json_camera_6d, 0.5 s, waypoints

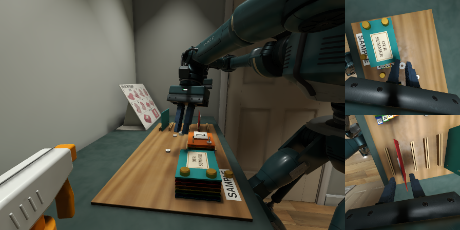R 135 -57 791, 1 98 20, -99 -2 14, 34. L 25 39 444, -20 97 -12, -84 -11 53, 15. Base. Camera 887, 0 -98 -21
{"right": {"position": [0.135, -0.057, 0.791], "rotation": [-0.140, 0.203, -0.969, -0.990, -0.022, 0.138], "gripper": 0.034}, "left": {"position": [0.025, 0.039, 0.444], "rotation": [-0.504, -0.208, -0.838, -0.839, -0.111, 0.532], "gripper": 0.015}, "base": [0.000, 0.000, 0.000]}

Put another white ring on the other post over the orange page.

{"right": {"position": [0.135, -0.057, 0.791], "rotation": [-0.140, 0.203, -0.969, -0.990, -0.022, 0.138], "gripper": 0.034}, "left": {"position": [0.061, 0.052, 0.511], "rotation": [-0.567, -0.212, -0.796, -0.791, -0.128, 0.598], "gripper": 0.012}, "base": [0.000, 0.000, 0.000]}
